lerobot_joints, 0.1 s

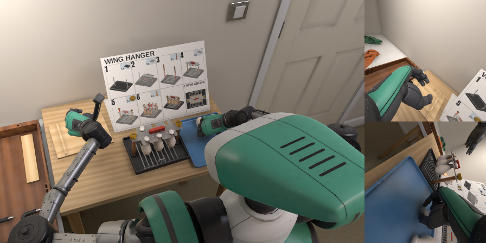R joints 54 51 -75 88 89 -32 -72, 534 -162 20, 46 -3 -89, 8 100 0, 10, tips 15 29 124, 15 66 125, 6 43 74, -10 40 66, -21 39 60. L joints 50 63 -57 111 18 -63 134, 597 282 215, 66 -38 -64, -50 -87 1, 29, tips 15 -24 124, 24 -69 125, 6 -69 125, -10 -40 66, -22 -40 60. Torso joints 358. Base. Camera -262 342 1166, 59 -29 -76, -36 -93 8
{"right_j1.pos": 53.7, "right_j2.pos": 51.0, "right_j3.pos": -75.4, "right_j4.pos": 88.4, "right_j5.pos": 88.9, "right_j6.pos": -31.9, "right_j7.pos": -71.5, "right_grip.pos": 10, "right_thumb_x.pos": 15.3, "right_thumb_y.pos": 29.5, "right_thumb_z.pos": 124.0, "right_index_x.pos": 15.2, "right_index_y.pos": 66.1, "right_index_z.pos": 124.9, "right_middle_x.pos": 6.1, "right_middle_y.pos": 43.0, "right_middle_z.pos": 73.7, "right_ring_x.pos": -9.7, "right_ring_y.pos": 39.9, "right_ring_z.pos": 66.1, "right_little_x.pos": -20.9, "right_little_y.pos": 38.8, "right_little_z.pos": 59.9, "left_j1.pos": 50.1, "left_j2.pos": 63.0, "left_j3.pos": -57.1, "left_j4.pos": 110.7, "left_j5.pos": 18.0, "left_j6.pos": -62.8, "left_j7.pos": 133.8, "left_grip.pos": 30, "left_thumb_x.pos": 14.9, "left_thumb_y.pos": -24.4, "left_thumb_z.pos": 123.9, "left_index_x.pos": 23.9, "left_index_y.pos": -68.6, "left_index_z.pos": 125.0, "left_middle_x.pos": 6.5, "left_middle_y.pos": -68.6, "left_middle_z.pos": 124.9, "left_ring_x.pos": -9.6, "left_ring_y.pos": -40.0, "left_ring_z.pos": 65.7, "left_little_x.pos": -21.6, "left_little_y.pos": -39.5, "left_little_z.pos": 59.6, "t1.pos": 358.5, "forward.pos": 0.0, "left.pos": 0.0, "turn_left.pos": 0.0}

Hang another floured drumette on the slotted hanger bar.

{"right_j1.pos": 53.7, "right_j2.pos": 51.0, "right_j3.pos": -75.4, "right_j4.pos": 88.4, "right_j5.pos": 88.9, "right_j6.pos": -31.9, "right_j7.pos": -71.5, "right_grip.pos": 6, "right_thumb_x.pos": 15.3, "right_thumb_y.pos": 32.9, "right_thumb_z.pos": 124.0, "right_index_x.pos": 15.1, "right_index_y.pos": 63.7, "right_index_z.pos": 124.9, "right_middle_x.pos": 5.7, "right_middle_y.pos": 43.5, "right_middle_z.pos": 74.3, "right_ring_x.pos": -9.8, "right_ring_y.pos": 40.4, "right_ring_z.pos": 65.9, "right_little_x.pos": -21.5, "right_little_y.pos": 38.7, "right_little_z.pos": 59.2, "left_j1.pos": 50.1, "left_j2.pos": 63.0, "left_j3.pos": -57.1, "left_j4.pos": 110.7, "left_j5.pos": 18.0, "left_j6.pos": -62.8, "left_j7.pos": 133.8, "left_grip.pos": 31, "left_thumb_x.pos": 14.8, "left_thumb_y.pos": -24.2, "left_thumb_z.pos": 123.9, "left_index_x.pos": 24.4, "left_index_y.pos": -68.5, "left_index_z.pos": 125.0, "left_middle_x.pos": 6.5, "left_middle_y.pos": -68.5, "left_middle_z.pos": 124.9, "left_ring_x.pos": -9.7, "left_ring_y.pos": -40.2, "left_ring_z.pos": 65.0, "left_little_x.pos": -21.4, "left_little_y.pos": -39.5, "left_little_z.pos": 59.7, "t1.pos": 358.5, "forward.pos": 0.0, "left.pos": 0.1, "turn_left.pos": 0.0}
